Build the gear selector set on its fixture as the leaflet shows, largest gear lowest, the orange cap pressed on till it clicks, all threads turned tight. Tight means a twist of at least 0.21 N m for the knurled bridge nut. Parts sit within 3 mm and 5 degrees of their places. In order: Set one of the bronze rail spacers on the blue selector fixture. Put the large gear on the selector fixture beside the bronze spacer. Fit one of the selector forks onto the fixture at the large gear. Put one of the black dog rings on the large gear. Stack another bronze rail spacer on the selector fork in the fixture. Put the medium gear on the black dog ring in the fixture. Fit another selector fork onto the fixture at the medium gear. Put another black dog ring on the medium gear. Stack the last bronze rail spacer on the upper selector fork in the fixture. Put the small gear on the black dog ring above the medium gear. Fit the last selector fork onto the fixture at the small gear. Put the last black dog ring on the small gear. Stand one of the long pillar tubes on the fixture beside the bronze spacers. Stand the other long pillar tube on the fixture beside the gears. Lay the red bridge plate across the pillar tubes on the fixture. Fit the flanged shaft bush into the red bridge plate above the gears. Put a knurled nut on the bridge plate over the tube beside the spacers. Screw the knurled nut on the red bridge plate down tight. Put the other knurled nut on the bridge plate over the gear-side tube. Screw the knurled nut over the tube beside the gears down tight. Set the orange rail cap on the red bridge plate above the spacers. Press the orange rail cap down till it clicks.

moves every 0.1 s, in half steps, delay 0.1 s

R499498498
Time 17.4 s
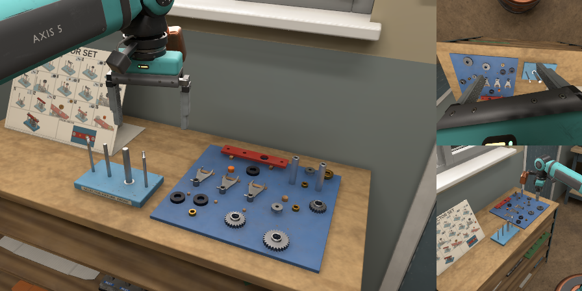C532 R473584399500600500400500509110

B504498500
B514493500
B528486500
B541480500
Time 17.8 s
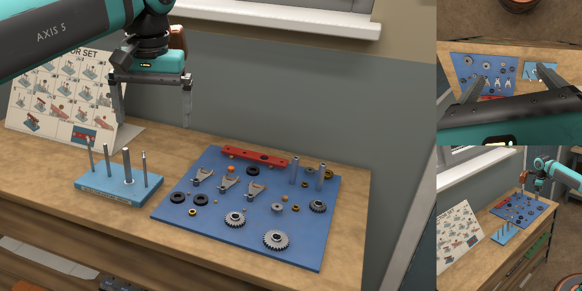C532 R475583402500600500400500509110

B551475500
B556473500
B556472500
B552475500
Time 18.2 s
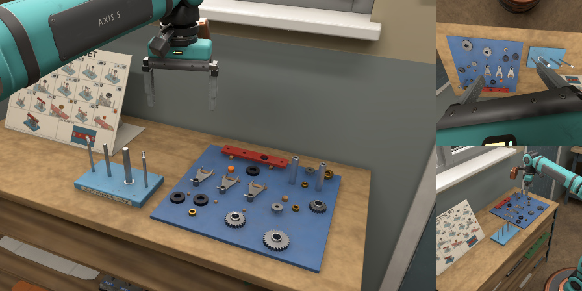C532 R487584422500600500400500509110

B544479500
B532485500
B517491500
hold
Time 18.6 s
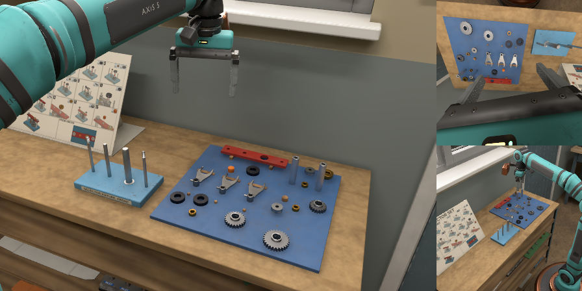C532 R496584437500600500400500509110

hold
hold
hold
hold
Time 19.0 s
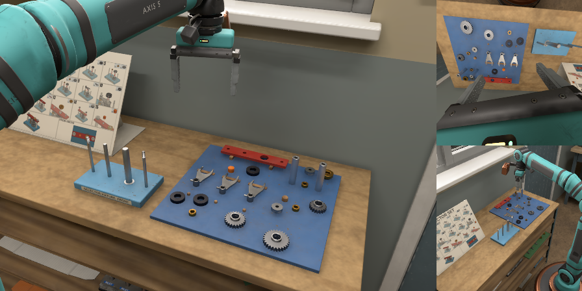C532 R496584437500600500400500509110

hold
hold
R497508489502502500460
R493524478
R487550453506506500500
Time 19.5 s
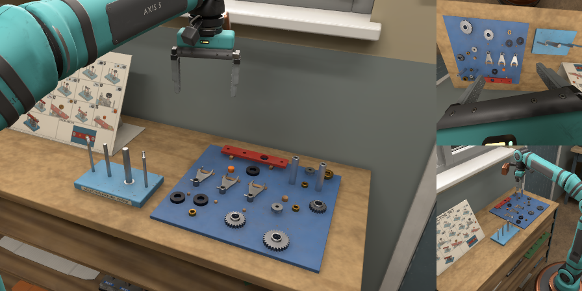C532 R496585437500600500400500510100

R480574433509508498500
R476594415511512497500
R474604407511514497500
R477608405511514497500
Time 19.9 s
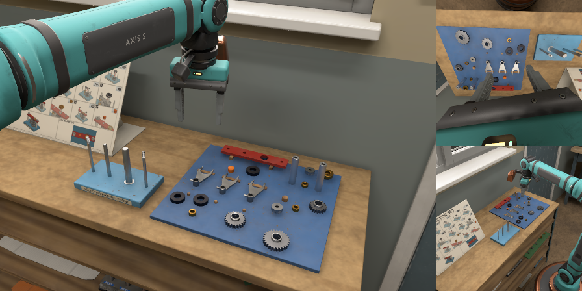C532 R493598425501600505401500515070

R476604407511514497500
R480592418509510498500
R482576433509508498500
R487552453504506499500
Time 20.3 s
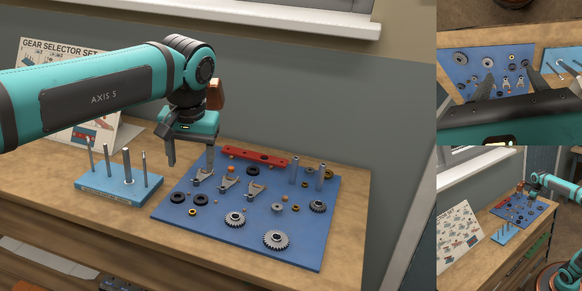C532 R490616410503599511403500522070

R491532469504504499500
R496514484
hold
hold
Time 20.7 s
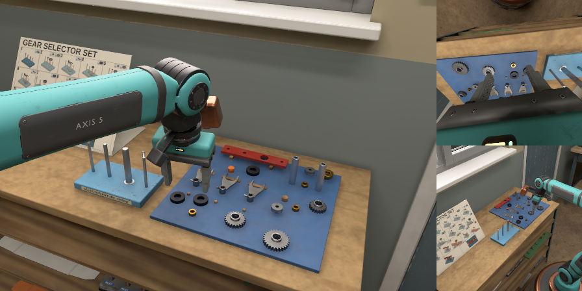C532 R488622405503599514403500525070

hold
hold
hold
R499498496
R499496496
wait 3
